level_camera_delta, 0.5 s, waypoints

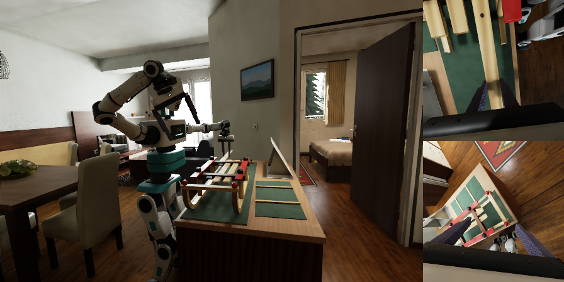R -116 58 810, 35 91 22, -78 42 -47, 128. L 108 345 1567, 0 100 -1, -96 0 26, 35. Base. Camera 504, -1 14 99, 100 5 0

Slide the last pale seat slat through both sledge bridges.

R500500500 L469500386500502501490 B500500500
